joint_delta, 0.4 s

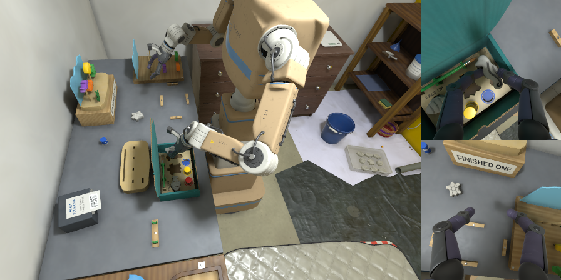R joints 10 15 -26 116 -12 -85 122, 443 -197 169, 59 1 -81, 13 -99 9, 60, tips 0 -39 146, 0 38 147. L joints 32 53 -65 109 -38 -32 171, 365 225 78, 38 -35 -86, -52 -84 11, 22, tips 0 19 146, 0 -20 146. Torso joints 630. Base. Camera 361 814 926, -15 -58 -80, -98 17 7

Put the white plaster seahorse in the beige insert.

R500500500500500500500501t500500500i500500500 L462472487436573510427485t500489496i500515494 B500500500
